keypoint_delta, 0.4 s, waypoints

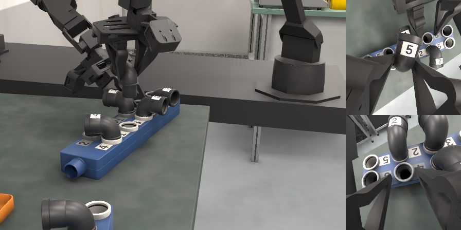R -70 330 993, 66 71 -27, -38 0 -92, 43. L -76 245 892, -15 96 23, 84 0 54, 30. Camera 377, 1 34 94, 100 -2 0

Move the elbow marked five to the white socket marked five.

R500500500502500504498500496 L557486569480499493504499495
